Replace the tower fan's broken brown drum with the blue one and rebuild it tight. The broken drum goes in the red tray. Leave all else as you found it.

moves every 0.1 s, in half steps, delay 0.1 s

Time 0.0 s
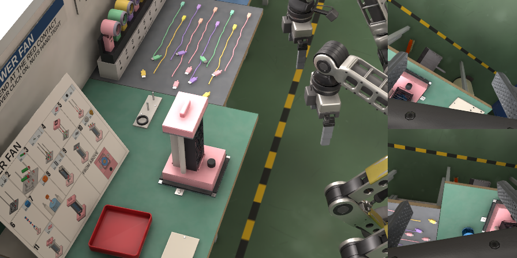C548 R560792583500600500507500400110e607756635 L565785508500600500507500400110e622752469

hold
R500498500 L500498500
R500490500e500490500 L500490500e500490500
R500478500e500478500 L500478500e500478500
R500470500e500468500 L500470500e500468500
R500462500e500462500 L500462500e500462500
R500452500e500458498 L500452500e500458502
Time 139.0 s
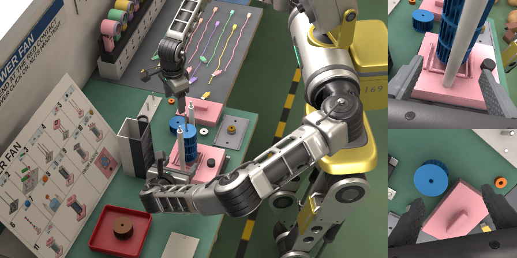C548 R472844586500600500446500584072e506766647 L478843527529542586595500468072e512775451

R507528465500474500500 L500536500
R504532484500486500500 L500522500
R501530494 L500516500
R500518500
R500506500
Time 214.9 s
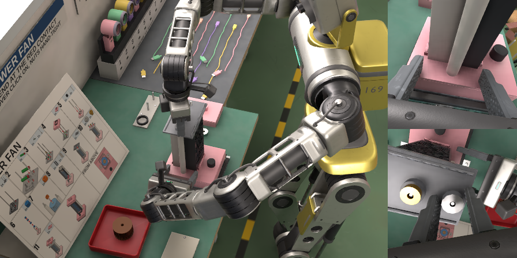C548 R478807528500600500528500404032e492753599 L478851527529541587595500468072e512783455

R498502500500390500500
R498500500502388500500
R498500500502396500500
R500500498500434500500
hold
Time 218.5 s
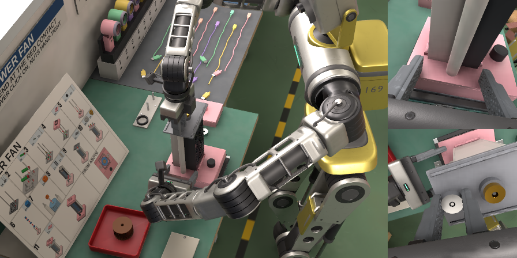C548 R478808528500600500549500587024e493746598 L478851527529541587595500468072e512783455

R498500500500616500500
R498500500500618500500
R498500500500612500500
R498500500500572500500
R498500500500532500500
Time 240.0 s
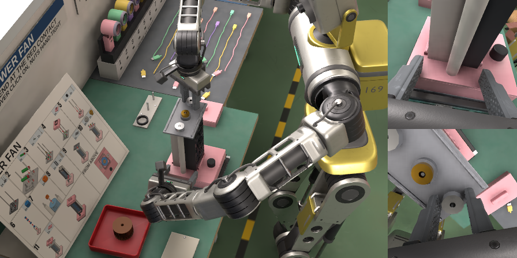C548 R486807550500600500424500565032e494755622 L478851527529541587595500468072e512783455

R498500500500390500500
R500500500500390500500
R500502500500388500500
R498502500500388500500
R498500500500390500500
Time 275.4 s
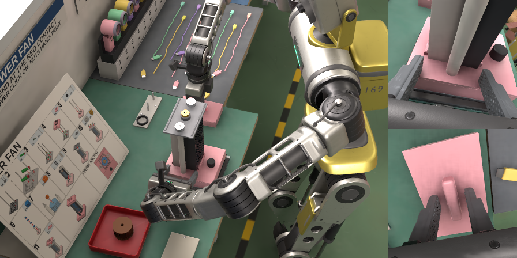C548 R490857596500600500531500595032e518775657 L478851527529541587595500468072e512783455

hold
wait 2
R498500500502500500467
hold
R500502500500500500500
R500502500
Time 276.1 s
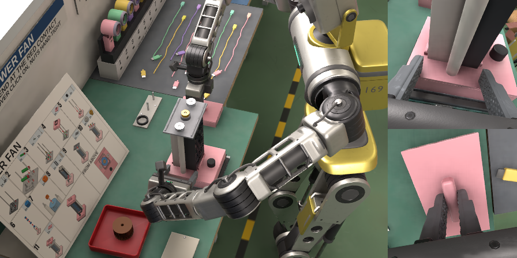C548 R490857596500600500531500595013e517776657 L478851527529541587595500468072e512783455

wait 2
R500496500500502500500
R500486500
R498470500500496500500
R498456500500486500500
R498438500500478500500e503468509
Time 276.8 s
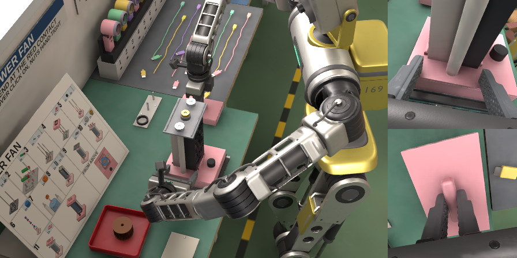C548 R490854596500600500530500595013e518774657 L478851528529541587595500468072e512783455

R498416500500470500500e504458511
R498404498500464498500e506456513
R499404496500464498500e503462507
R497406493500464500500e500462502
R498410490500464500500
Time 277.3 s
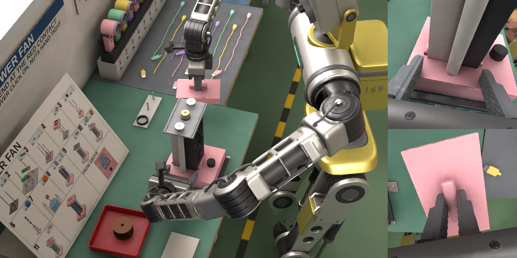C548 R490832595500600500502500600013e519764660 L478851528529541587595500468072e512783455

R498414484500462500500
R497418479500462500500
R494422475500464500500
R493428469500464498500
R492434460500464498500
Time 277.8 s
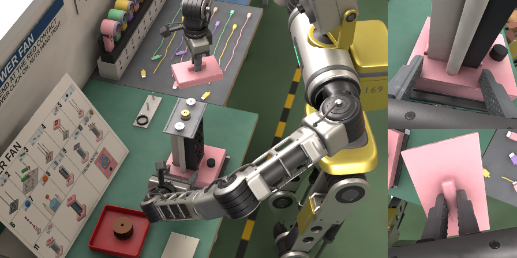C548 R489808591499600500468500595013e517755658 L478851528529541587595500468072e512783455

R493442454500464500500
R492450446500464500500e465468452
R489456438500464500500e462468444
R487466425500462500500
R487478415500462500500
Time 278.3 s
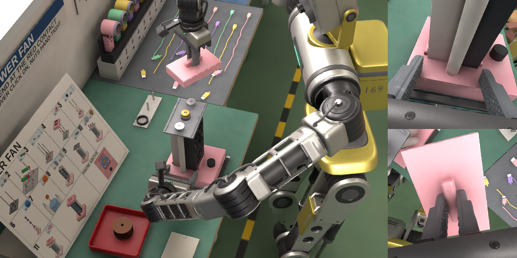C548 R487793577500600500437500578013e507747646 L478851528529541586595500468072e512783455

R486486407500464500500
R485492403500464502500
R486496405498464502500
R486502409498464500500
R487508423500466500500
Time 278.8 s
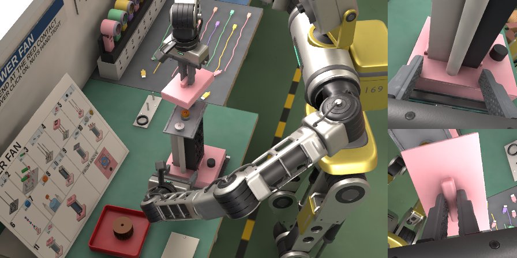C548 R484789552500600500414500551013e496744623 L478851527529541587595500468072e512783455

R490516444500472500500
R495522469498482502500
R496526489
R498522498500498500500
hold
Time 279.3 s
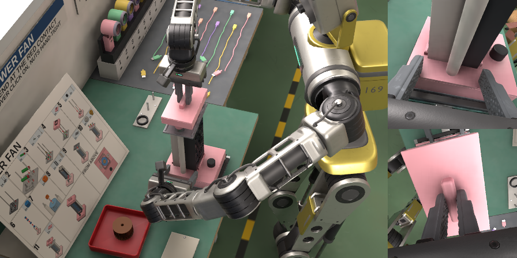C548 R482793539499600500405499532013e493747610 L478851528529541587595500468072e512783455

hold
hold
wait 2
R498508500
R498516500
R498522502
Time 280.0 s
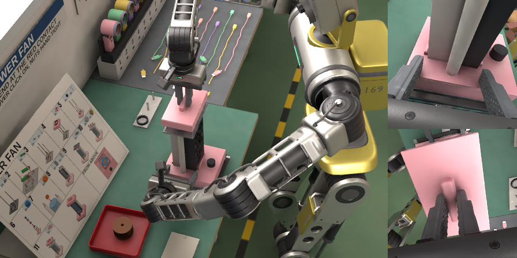C548 R482795539500600500405500531013e493748610 L478851527529541587595500468072e512783455

R498524502
R498522500
R498520498
R498520500
R498524500
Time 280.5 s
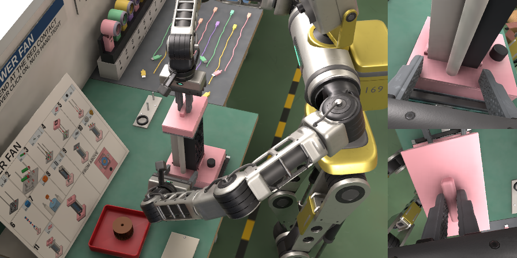C548 R482800539500600500405500531013e493750611 L478851527529541587595500468072e512783455

R498530500
R498536500
hold
hold
hold
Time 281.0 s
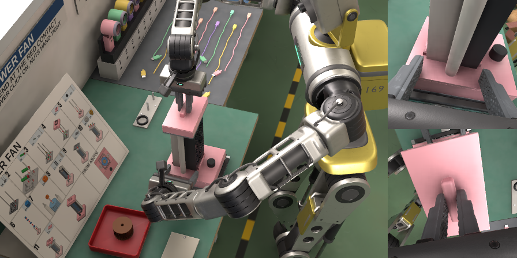C548 R482801539500600500405500531013e493751610 L478851528529541586595500468072e512783455

hold
R498524500
R498514500
R498504500
R498496500
R498494500
hold
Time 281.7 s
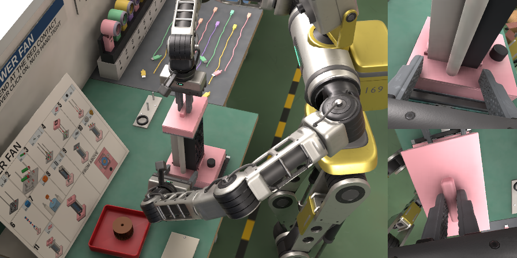C548 R482801539500600500405500531013e493751611 L478851527529541587595500468072e512783455

hold
hold
hold
R498494500500500500537
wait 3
R500496500 L500506498
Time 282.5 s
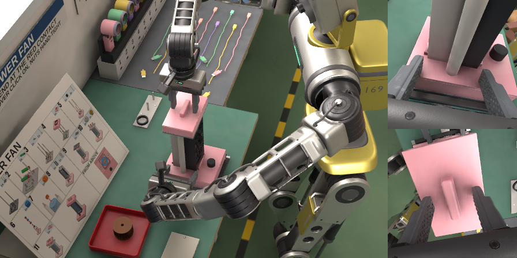C548 R482799539499600500405500531050e493750611 L478851527529541586595500468072e512783455

R500482500 L502494498
R500460498 L498476488
R500438498 L490458470
R502434500 L483454451
R502450500 L477458436e507470479
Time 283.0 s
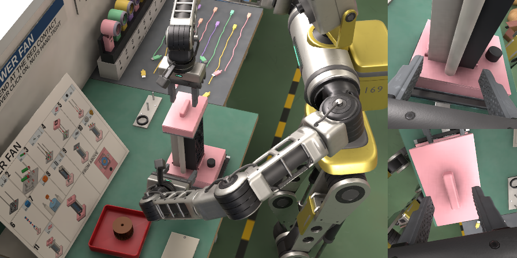C548 R482791539500600500405500531050e493746610 L477846524529542586595500468072e513779452

R500472500e505478497 L479468438e504478486
R498490500 L487478455
L493488477
hold
L498500498
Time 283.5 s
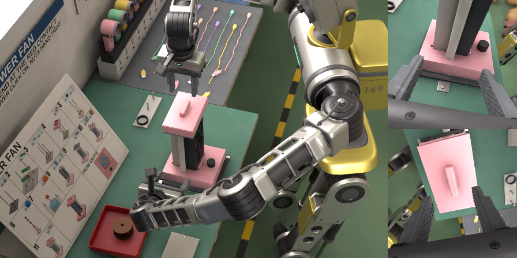C548 R482784539500600500405500531050e494741609 L473838511529542586595500468072e514774448

hold
hold
hold
R500500500
hold
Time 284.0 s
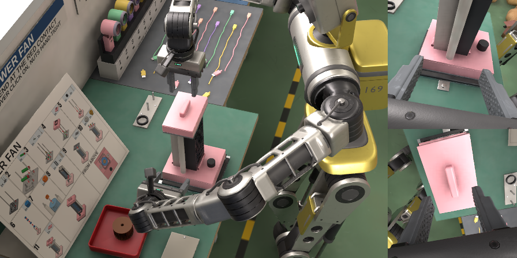C548 R482784539500600500405500531050e494741609 L472838511529542586595500468072e514774448

hold
hold
hold
hold
hold
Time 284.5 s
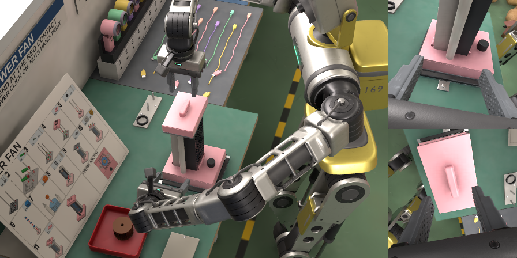C548 R482784539500600500405500531050e494741609 L472838511529542586595500468072e514774448

done
